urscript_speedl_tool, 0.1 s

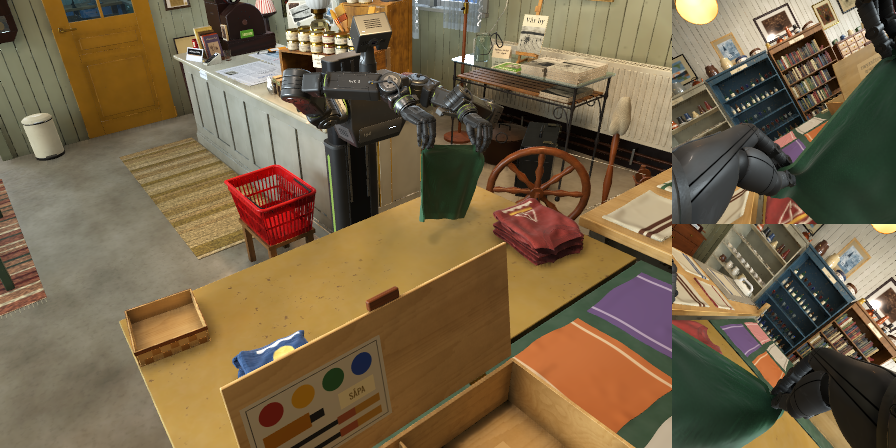R 220 564 1336, 14 94 -31, 61 -33 -72, 0, tips 13 35 105, 18 43 106, 4 42 105, -11 39 102, -23 39 92. L 385 630 1435, 0 86 -52, -46 46 76, 0, tips 11 -33 105, 18 -43 106, 3 -42 107, -10 -38 102, -23 -39 92. Base. Camera 888, -4 52 86, 100 8 0

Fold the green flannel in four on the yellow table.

speedl(in_tool([-0.014, -0.017, 0.020, 0.00, 0.05, -0.19]), a=5) # right
rq_move(255) # right
set_thumb([0.000, 0.000, 0.000]) # right
set_index([0.000, 0.000, 0.000]) # right
set_middle([0.000, 0.000, 0.000]) # right
set_ring([0.000, 0.000, 0.000]) # right
set_little([0.000, 0.000, 0.000]) # right
speedl(in_tool([0.016, -0.004, -0.024, -0.14, -0.21, 0.28]), a=5) # left
rq_move(255) # left
set_thumb([0.000, 0.000, 0.000]) # left
set_index([0.000, 0.000, 0.000]) # left
set_middle([0.000, 0.000, 0.000]) # left
set_ring([0.000, 0.000, 0.000]) # left
set_little([0.000, 0.000, 0.000]) # left
set_base([0.000, 0.000, 0.00])
